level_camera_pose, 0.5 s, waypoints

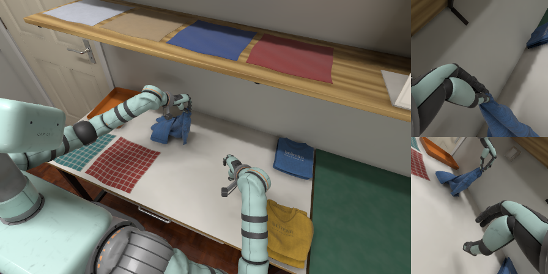R 117 654 433, -6 96 27, -21 -27 94, 44, tips 13 11 104, 18 68 106, 4 68 105. L -45 598 704, 29 93 24, -71 37 -59, 0, tips 13 -32 105, 18 -42 105, 4 -41 105. Base. Camera 1641, 4 74 67, 100 -5 0
R529664358494596527479473594044t500500500i500500500m500500500 L489650426529593524429537441000t500500500i500500500m500500500 B500500500

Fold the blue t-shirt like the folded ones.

R528663359494596527479473594044t500499500 L488650427528593524429537441000t506460474i496527483m501513492 B499475500
